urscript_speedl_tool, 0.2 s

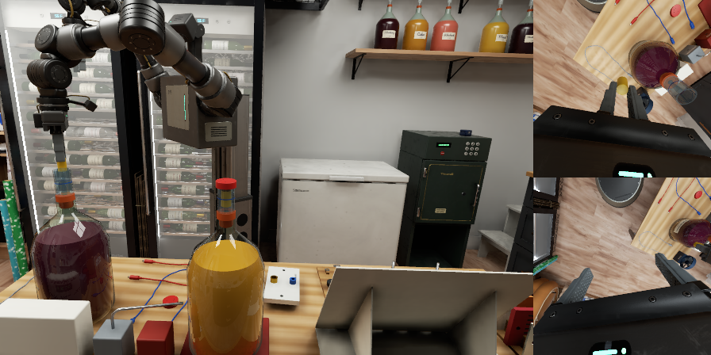R -654 -78 1147, 0 100 0, 62 0 -79, 110. L -544 170 822, 0 100 0, 47 1 -88, 20. Base. Camera 572, 1 25 97, 100 -3 0

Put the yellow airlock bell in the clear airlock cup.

speedl(in_tool([0.000, 0.000, 0.000, 0.00, 0.00, 0.00]), a=5) # right
rq_move(0) # right
speedl(in_tool([0.012, 0.159, -0.165, 0.00, 0.00, 0.00]), a=5) # left
rq_move(222) # left
set_base([0.000, 0.000, 0.00])
